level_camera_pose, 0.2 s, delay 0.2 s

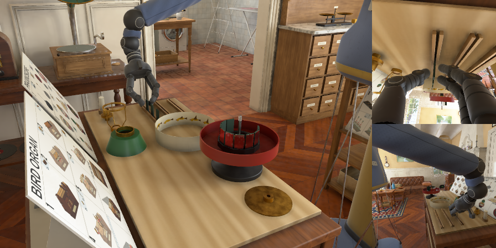R -158 431 1156, 29 73 -62, 90 1 43, 17, tips 0 -20 177, 15 19 178, -15 19 178. Camera 493, 0 42 91, 100 0 0
R461608539529573438590501543017t500500500i500500500m500500500

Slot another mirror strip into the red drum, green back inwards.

R461608539528573438590502543015t500502500i500498500m500498500
